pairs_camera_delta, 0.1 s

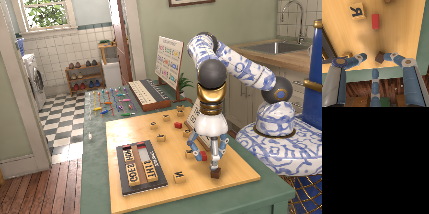R 140 149 746, 5 92 38, 90 12 -43, 46, tips 0 -31 146, 27 16 147, -27 15 147. Base. Camera 480, -11 -93 -35

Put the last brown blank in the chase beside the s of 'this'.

position x=+5 y=+3 z=-1 rotation rx=-0.2 ry=-1.3 rz=-0.8 grip=-1 thumb thumb_x=+0 thumb_y=+0 thumb_z=+0 index index_x=+0 index_y=+0 index_z=+0 middle middle_x=+0 middle_y=+0 middle_z=+0 | base forward=+0 left=+0 turn_left=+0.0
